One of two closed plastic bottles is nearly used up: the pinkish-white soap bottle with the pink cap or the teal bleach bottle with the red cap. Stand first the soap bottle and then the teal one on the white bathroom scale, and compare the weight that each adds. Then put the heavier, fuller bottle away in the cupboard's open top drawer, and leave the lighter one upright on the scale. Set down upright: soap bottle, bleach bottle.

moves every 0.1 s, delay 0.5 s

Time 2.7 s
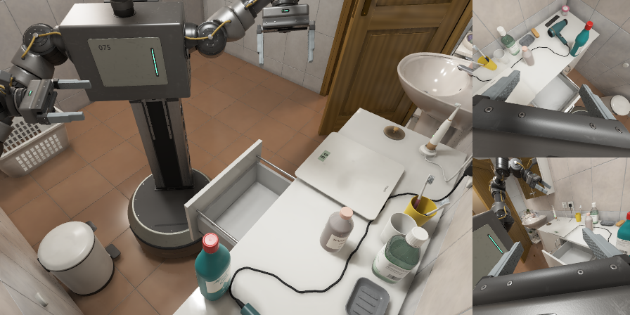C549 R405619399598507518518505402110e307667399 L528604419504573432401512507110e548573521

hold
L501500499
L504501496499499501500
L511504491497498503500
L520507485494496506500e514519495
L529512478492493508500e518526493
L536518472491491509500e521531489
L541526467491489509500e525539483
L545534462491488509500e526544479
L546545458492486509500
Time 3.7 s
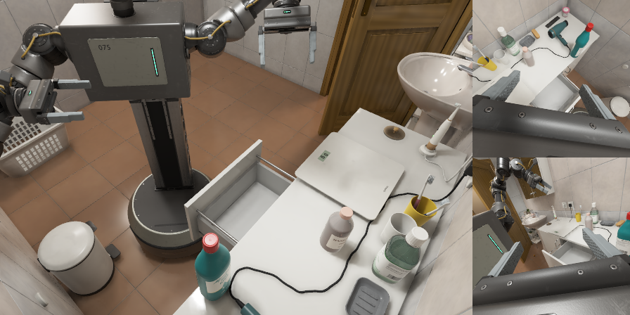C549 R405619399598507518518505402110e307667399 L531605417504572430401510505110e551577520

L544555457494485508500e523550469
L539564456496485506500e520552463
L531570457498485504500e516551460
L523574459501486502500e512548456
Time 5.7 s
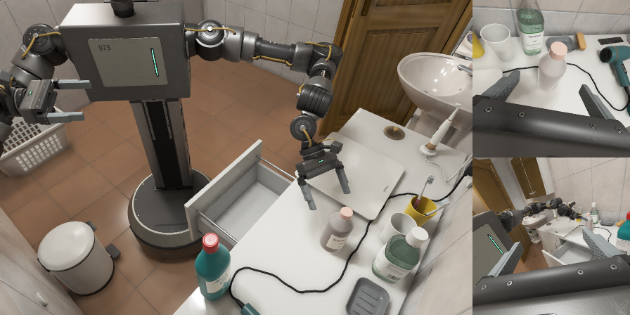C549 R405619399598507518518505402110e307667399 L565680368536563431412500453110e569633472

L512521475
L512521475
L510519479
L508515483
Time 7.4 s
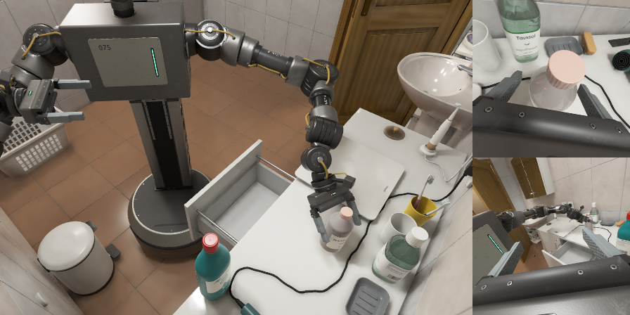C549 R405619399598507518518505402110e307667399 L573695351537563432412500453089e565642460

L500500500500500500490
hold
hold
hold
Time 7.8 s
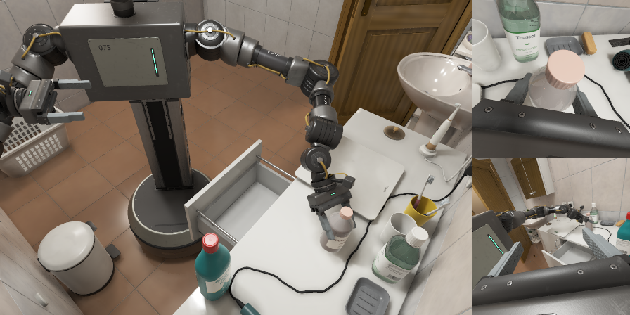C549 R405619399598507518518505402110e307667399 L573695351536563432412500453068e565642460

hold
L500493500
L500485500
L500473500
L499467500
L499467501
L499475500
L500487500
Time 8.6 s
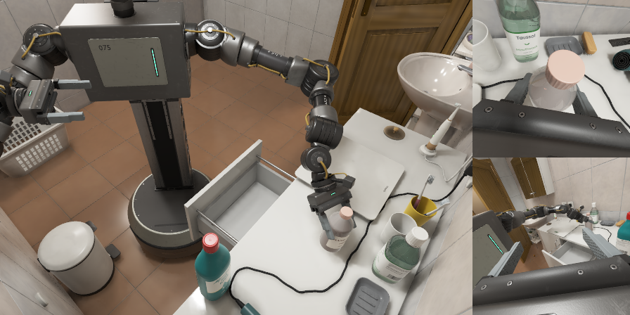C549 R406619399598507518518506402110e307667399 L573693351536564432412500453068e565642460

L500494500
hold
hold
hold
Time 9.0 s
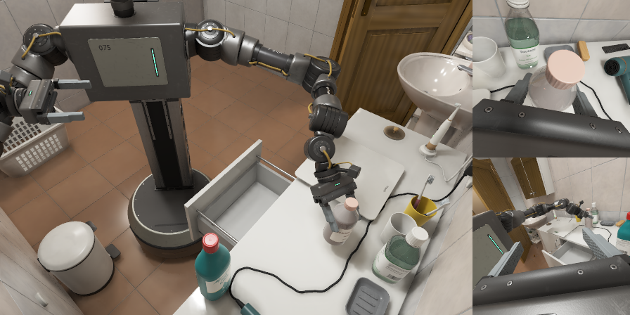C549 R405619399598507518518505402110e307667399 L573682351536563432412500453068e565638460

hold
L504499507499498500500
L509498516499497500500
L518497530500495500500
L525496541500493500500
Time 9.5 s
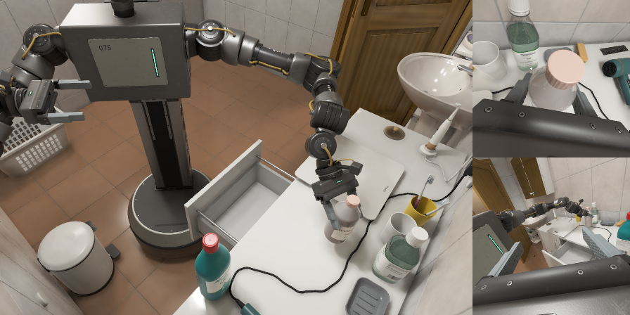C549 R405619399598507518518505402110e307667399 L573681351536563432412500453068e565638460

L531496549500491500500
L532497551500490500500
L533497552500490500500
L533497552500490500500
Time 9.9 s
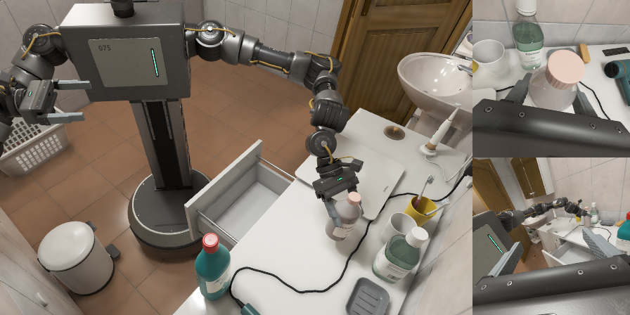C549 R405619398598507518518506402110e307667399 L577681356539563433413500450068e567636465

L533496553501490500500
L532496552500490500500
L533496552500490500500
L533497552500490499500
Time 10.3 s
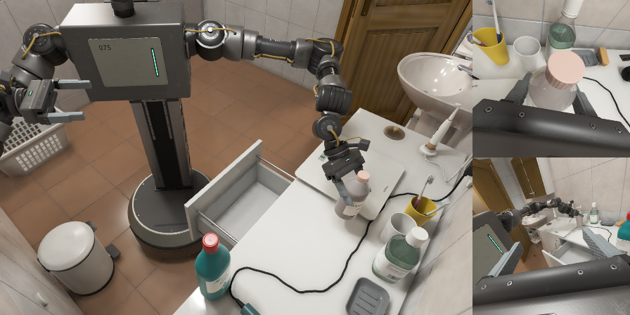C549 R406619399598507519518505402110e307667399 L588680375547563438420499440068e570629480

L533496552501490499500e494479534
L532496553501490500500
L532496553500490500500
L531498552500491500500
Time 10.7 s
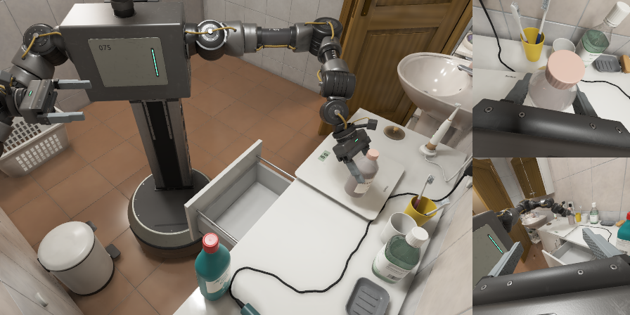C549 R405619399598507519518505402110e307667399 L601680396554563445429499430068e570619496

L529503548500491499500
L526507543500492500500
L518514530500494500500
L511518518
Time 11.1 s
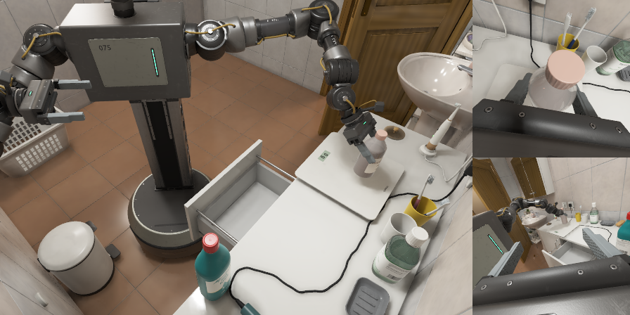C549 R406619399598507519518505402110e307667399 L613679416561563453439500421068e567610508

L504518508
L501515503500499500500
L499511501
L499507500
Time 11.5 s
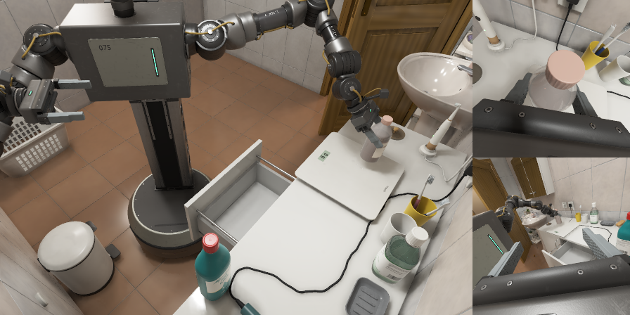C549 R405619399598507519518505402110e307667399 L623682433566563459447500415068e564605515

L499504501
hold
hold
hold
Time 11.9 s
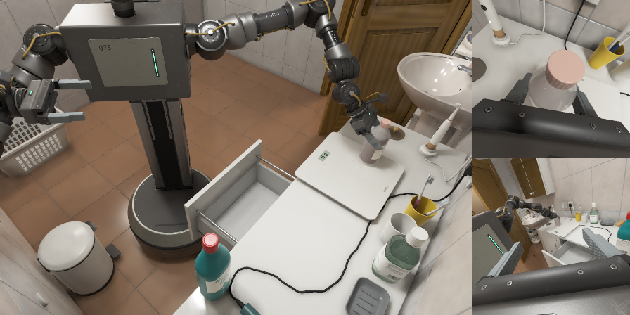C549 R406619399598507518518505402110e307667399 L625688434566563460449500414068e565607513

L500502500500500500540
L499502500500500500540
L499502500500500500540
L500500500500500500531
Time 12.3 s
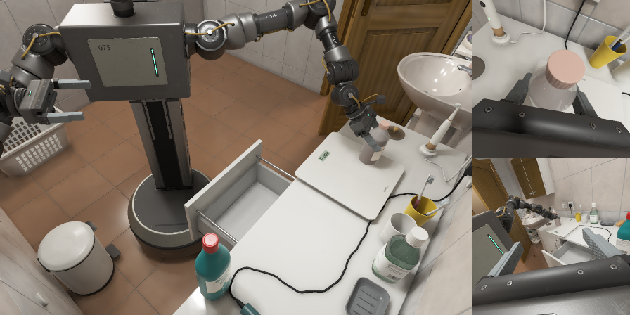C549 R405619399598507518518505402110e307667399 L625689435567563460449500414068e565607513

hold
hold
L499498501
L496495503
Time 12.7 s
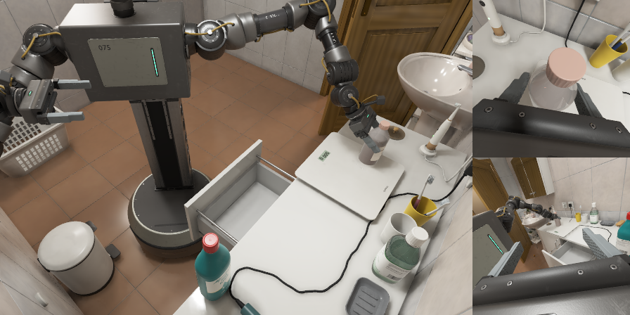C549 R405619399598507518518505402110e307667399 L624690435567563460449500414093e565608513

L491491506
L482483511
L475476515e489484523
L471472518
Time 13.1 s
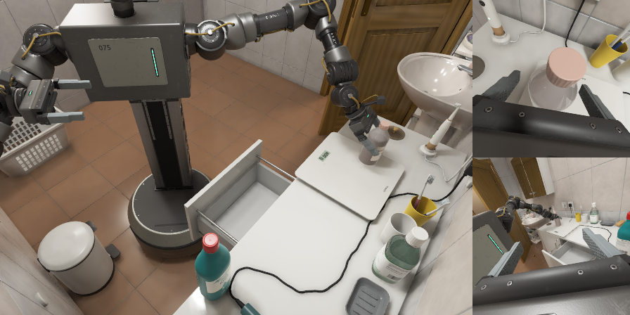C549 R405619399598507518518505402110e307667399 L624689435567563460449500414110e565607513

L472472517
L477478514
L484485510
hold
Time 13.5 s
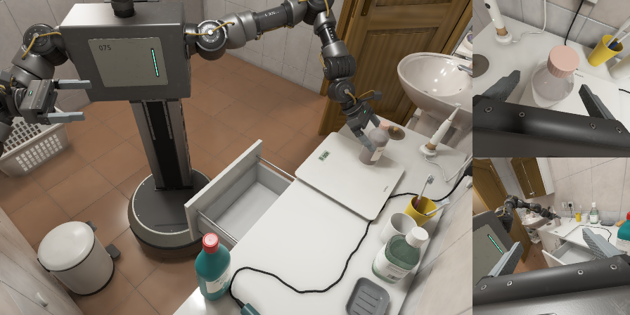C549 R406619399598507518518505402110e307667399 L619684438567563460449500414110e562603518

L498498502
hold
hold
hold
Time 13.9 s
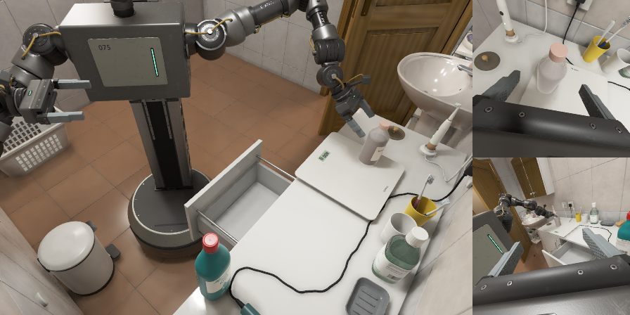C549 R405619399598507518518505402110e307667399 L609675444567563460449500414110e557596526

L492499493500503500500
L484498485500506500500
L471497473500510500500
L461496465500513500500
L454494458499516500500
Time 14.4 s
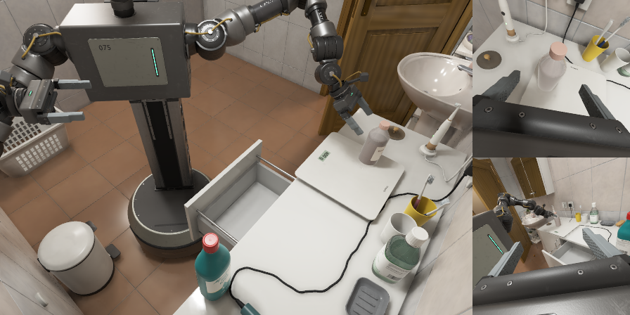C549 R405619399598507518518505402110e307667399 L609675444567563460449500414110e557596526

L452494456499517500500
L451494455499518500500
L451495456500518500500e512517478
L450495456500518500500
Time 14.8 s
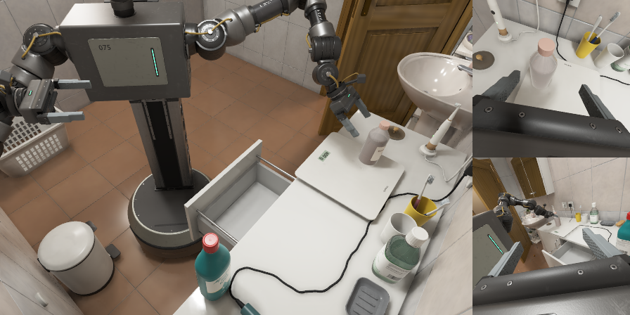C549 R405619399598507518518505402110e307667399 L601674437563563454441500419110e558597524

L450495456499517500500
L449494455499517500500
L450494456499517500500
L450494456500518501500
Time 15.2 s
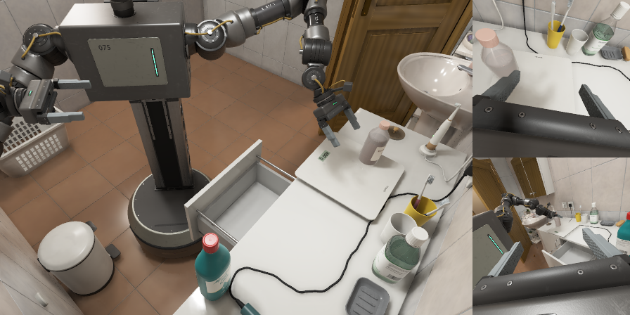C549 R405619399598507518518505402110e307667399 L583672420551562441424500435110e562601517

L450495457500518500500
L450494457499517500500
L449494457499517500500
L449494457499517500500
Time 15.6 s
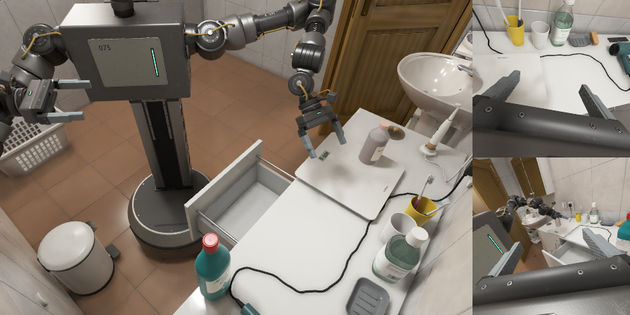C549 R405619399598507518518505402110e307667399 L564669403536562430411500453110e568610504

L450495457500517500500e493529445
L449495457500518500500e490526446
L449494458499518500500e486523448
L449495459499517500500e483521449
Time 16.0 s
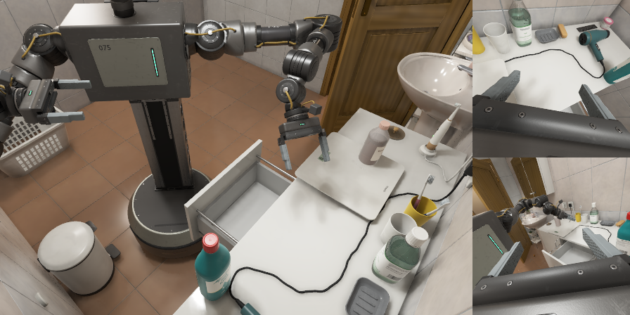C549 R405619399598507518518505402110e307667399 L545667386519562423403499476110e570625486

L450495459499517500500
L450496458499517500500
L451498458499518500500
L453502458499518500500
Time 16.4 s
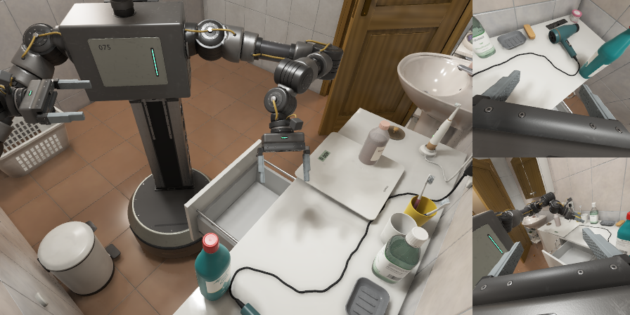C549 R405619399598507518518505402110e307667399 L526665369500561421400499499110e567636464

L459506460499517500500
L470510469500513500500
L482511478500509500500
L493508489
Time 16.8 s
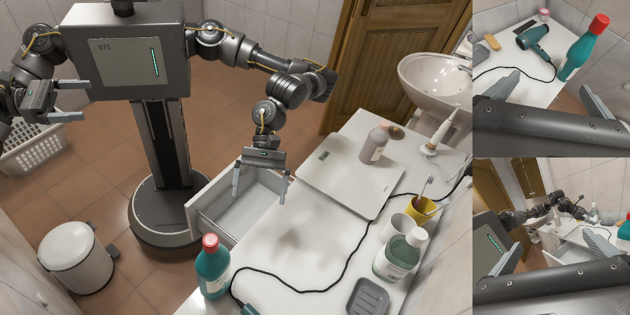C549 R405619399598507518518505402110e307667399 L507664352482561422402500522110e558642445

hold
L501500500499500500500
hold
hold
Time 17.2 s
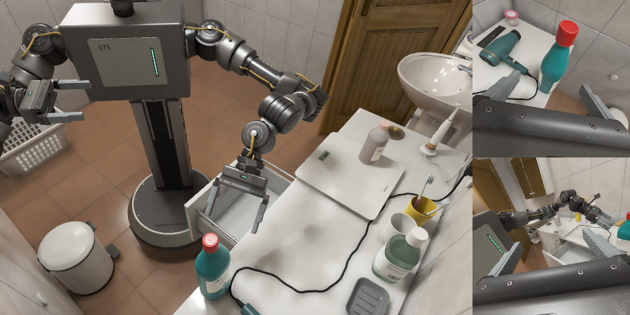C549 R405619398598507518518506402110e307667399 L493667338467561428409500542110e550646433

L500500500
L499502498
L496506494
L493512487
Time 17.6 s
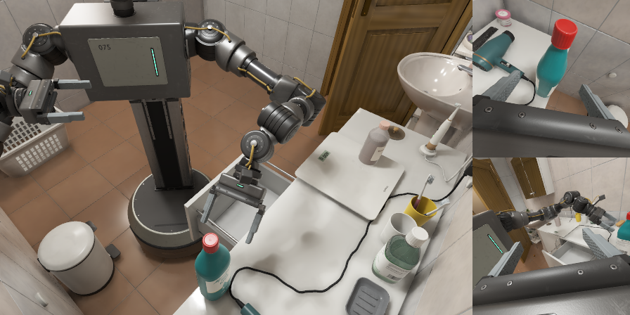C549 R405619399598507518518505402110e307667399 L492668336465560428410500544110e550647433

L489518481
L487521476
L486521475
L487519478
L489517482
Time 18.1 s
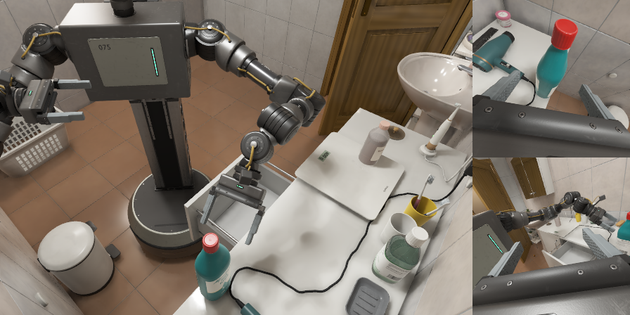C549 R405619399598507518518505402110e307667399 L491669334465560428410500544110e548648431

L492512486
L494509489
L497506493
L498503497
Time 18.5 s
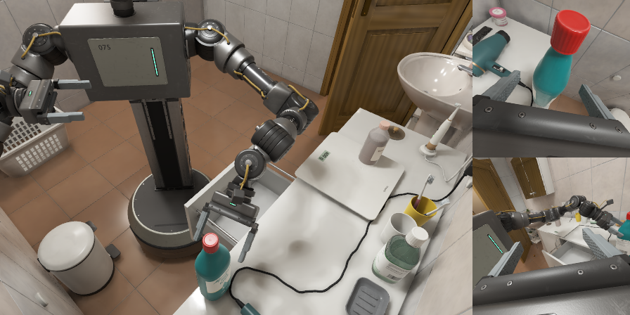C549 R405619399598507518518505402110e307667399 L486677325465560428410500544110e541652425

hold
hold
L500499500500500500460
L500500500500500500460
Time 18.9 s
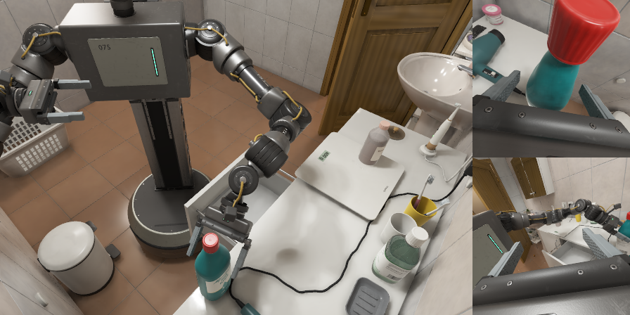C549 R405619399598507518518505402110e307667399 L483682320465560428410500544110e538654422

L500500500500500500460
L500500501500500500460
L500499500500500500460
L500499500500500500490
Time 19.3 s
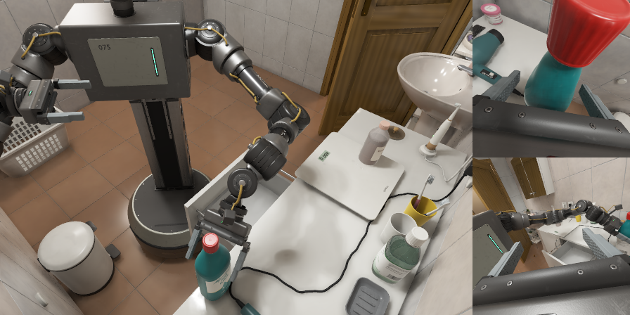C549 R405619399598507518518505402110e307667399 L483682320465560428410500544110e537654422

L500499500500500500490
L500499500500500500490
hold
hold
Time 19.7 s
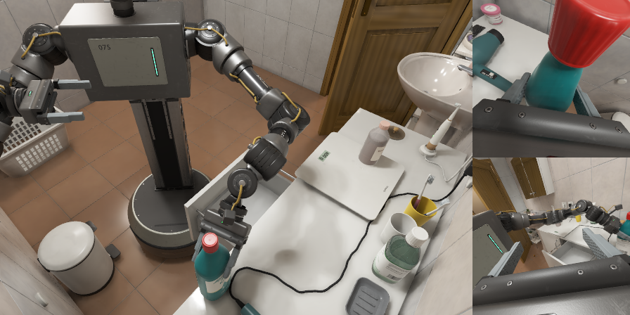C549 R405619399598507518518505402110e307667399 L483682320465560428410500544073e537654422

L500500501500500500490
L500500501500500500490
L500500501500500500490
L500500500500500500490
hold
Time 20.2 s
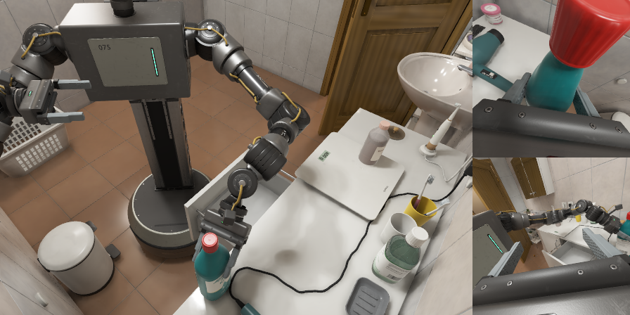C549 R405619399598507518518505402110e307667399 L483682319465560428410500544069e537654422

hold
hold
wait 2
L500493500
L500486500
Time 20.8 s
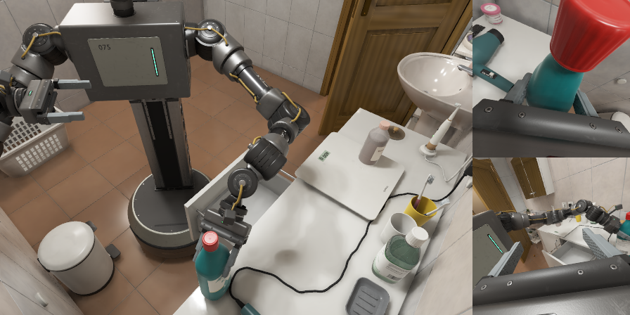C549 R405619399598507518518505402110e307667399 L483682319465560428410500544069e537654422

L500474500
L500469501
L500469500
L500477501
L499488500
L500495500
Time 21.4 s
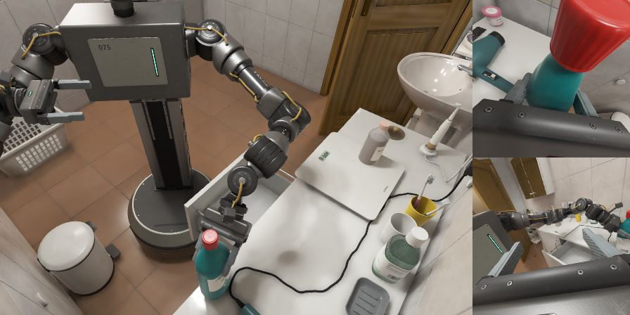C549 R405619399598507518518505402110e307667399 L483678319465560428410500544069e538652421

L500499500
hold
hold
L508499505500498500500
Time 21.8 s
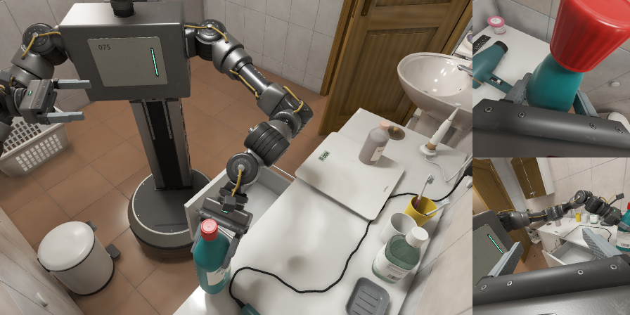C549 R405619399598507518518505402110e307667399 L483669320465560428410500544069e538647419

L518499510500495500500
L533498518500491500500
L544498525500487500500
L552498530500485500500
L555499532500485500500
L556498531500485500500
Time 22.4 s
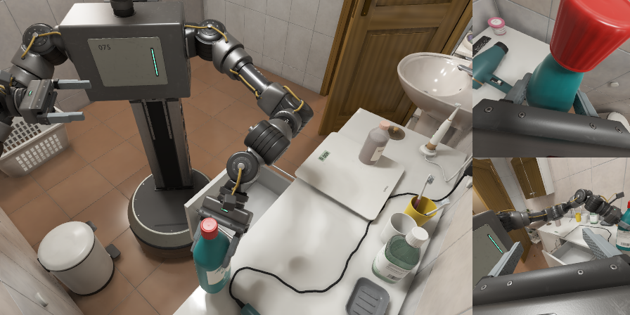C549 R405619399598507518518505402110e307667399 L485669320466560428409500542069e540647421

L556498532500484500500
L556498532500484500500
L556498532500484500500
L557498533500484500500
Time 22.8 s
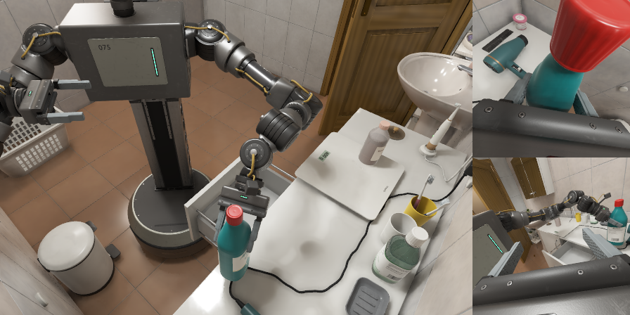C549 R405619399598507519518505402110e307667399 L502668330479560423404500526069e551646434

L557497533500484500500
L556498533500484500500
L556498532500484500500
L557498533500484499500
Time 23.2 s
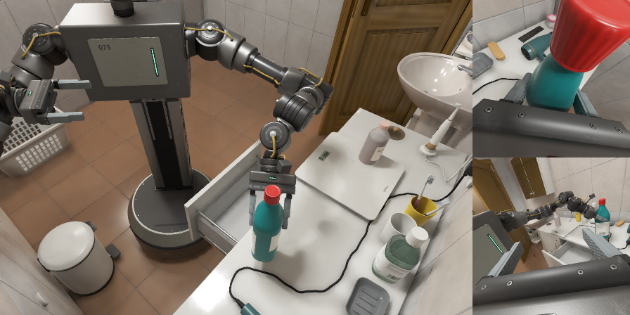C549 R405619399598507518518505402110e307667399 L523668343495560420400500506069e560643449

L556498533500484499500
L556498534501484500500
L556498534501484500500
L556498534500484500500
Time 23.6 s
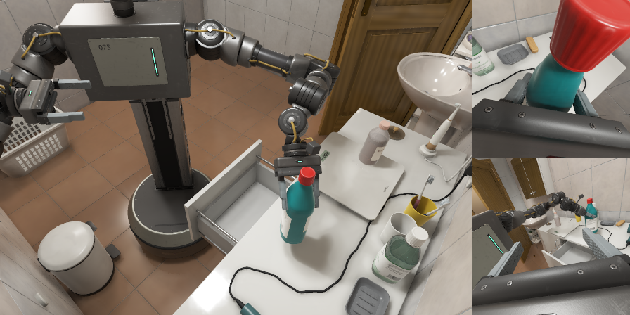C549 R405619399598507519518505402110e307667399 L545667356512560421401499485069e567637466

L556499534500484499500
L557498535500483500500
L555498535500484500500
L552502533500485500500
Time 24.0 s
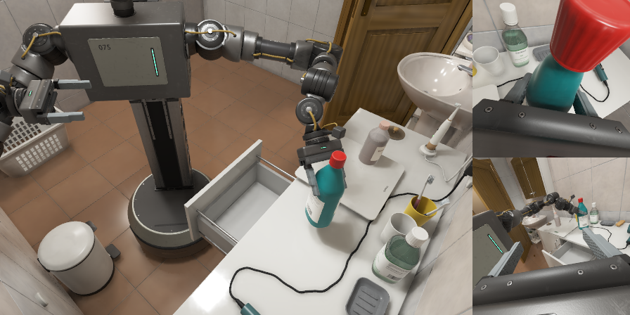C549 R405619399598507518518505402110e307667399 L566666369528560425407500464069e570629480

L547508530500486499500
L535515522500490499500
L523520515500493500500
L511520507
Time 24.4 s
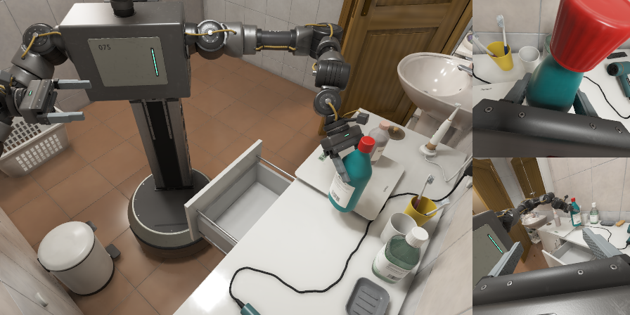C549 R405619399598507518518505402110e307667399 L587666382544560433417500445069e570620491

L504517503
L500512501
L499509501
L499505500
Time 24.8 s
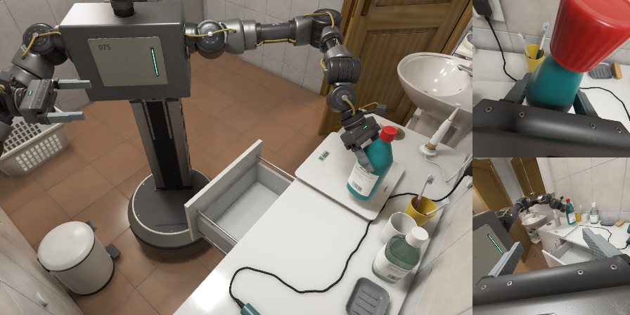C549 R405619399598507518518505402110e307667399 L604670393554560441426500432069e569615496

hold
hold
hold
L499502500500500500540
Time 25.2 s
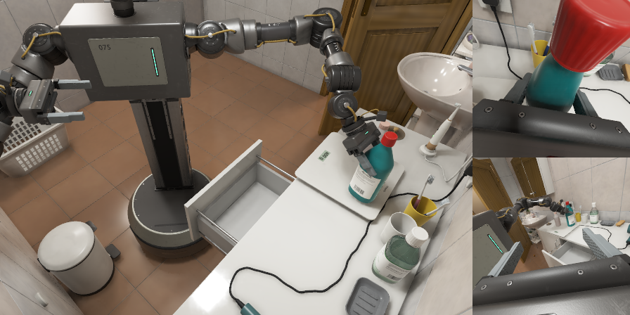C549 R405619399598507518518505402110e307667399 L606676394555560442428500431069e570616496

L499502500500500500540
L500502500500500500540
L500501499500500500539
L500500500
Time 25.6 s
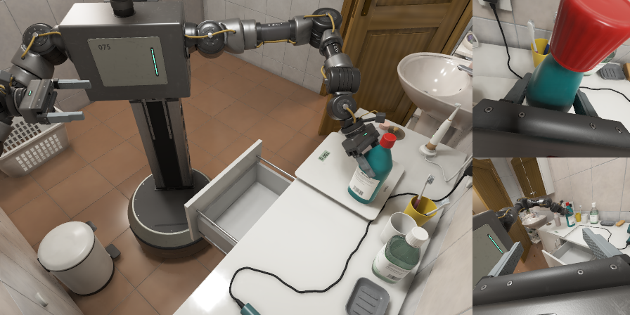C549 R405619399598507518518505402110e307667399 L606676394555560442428500431069e570616496

hold
L499499501
L496495504
L492491508
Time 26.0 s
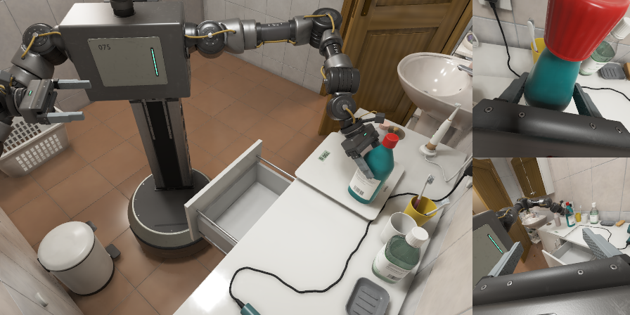C549 R405619399598507518518505402110e307667399 L606677394555560442428500431093e570616495

L486483516e497487516
L480477522
L477474526
L477475525
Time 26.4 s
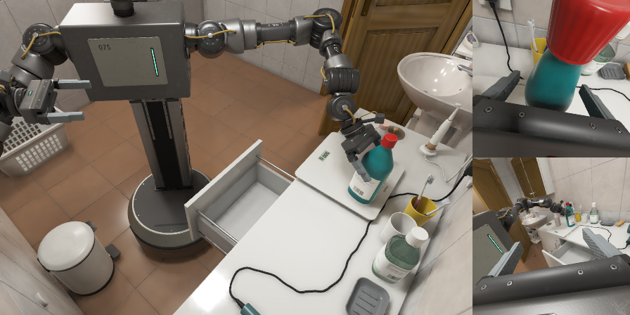C549 R405619399598507518518505402110e307667399 L605677394556560442428500431110e570616496

L481479520
L487485513
L494493507
hold
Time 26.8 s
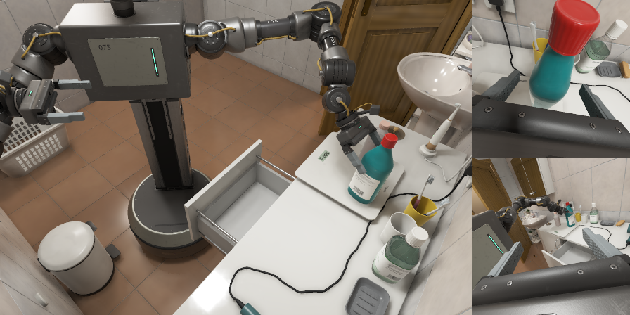C549 R405619399598507519518505402110e307667399 L599670400556560442428500431110e568609503

hold
hold
L499500500
L499501505
